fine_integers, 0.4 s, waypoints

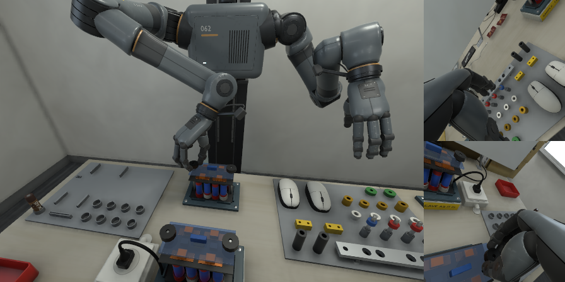R 469 -67 858, 0 -1 -100, 64 -77 1, 20, tips 18 26 123, 25 62 125, 6 63 125, -14 43 57. L 438 347 945, -13 26 -96, -98 11 16, 96, tips 17 13 122, 29 -106 123, 6 -107 125, -18 -107 121. Base. Camera 885 39 1190, -85 -10 -52, -11 99 -2
46944,-6701,85840,29518,10577,-7,2000,1757,2630,12347,2488,6218,12475,560,6343,12488,-1359,4325,5656,43823,34655,94522,-20010,22739,4368,9600,1694,1267,12195,2906,-10601,12348,560,-10693,12459,-1799,-10701,12100,0,0,0

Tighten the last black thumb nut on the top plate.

46903,-6823,85783,29511,10665,-12,2708,1732,2290,12370,2502,6677,12496,560,6756,12510,-1346,4288,5655,43785,34597,94557,-20006,22730,4366,9600,1693,1267,12195,2906,-10601,12348,560,-10693,12458,-1799,-10701,12100,3,-1,1
